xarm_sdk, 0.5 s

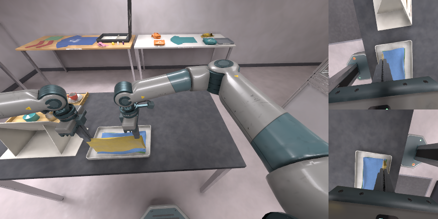R 471 117 164, 0 0 -100, -100 0 0, 2. L 468 356 160, -1 -1 -100, 100 0 -1, 2. Base. Camera 137 -1 684, 70 -4 -71, -5 -100 0
right.set_servo_cartesian([471.4, 117.0, 163.9, 179.8, 0.0, -90.1])
right.set_gripper_position(14)
left.set_servo_cartesian([468.2, 355.8, 160.4, -179.7, 0.4, 89.9])
left.set_gripper_position(14)
base.move(0.0, 0.0, 0.0)

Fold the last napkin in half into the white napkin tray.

right.set_servo_cartesian([499.8, 117.0, 136.6, 178.4, -0.1, -90.1])
right.set_gripper_position(24)
left.set_servo_cartesian([498.2, 355.7, 134.1, -178.2, 0.2, 89.9])
left.set_gripper_position(24)
